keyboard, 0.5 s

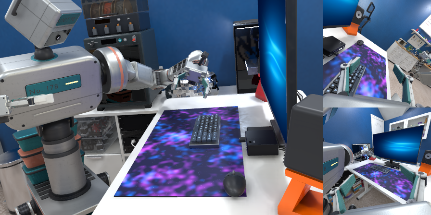R -383 216 965, 87 7 49, 50 -17 -85, 144. L 76 311 1220, -24 27 -93, -92 -38 12, 112. Camera 504, -4 29 96, 99 12 0

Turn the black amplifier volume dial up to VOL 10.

L> d49 f26 s109 k4 q3 j13 x46
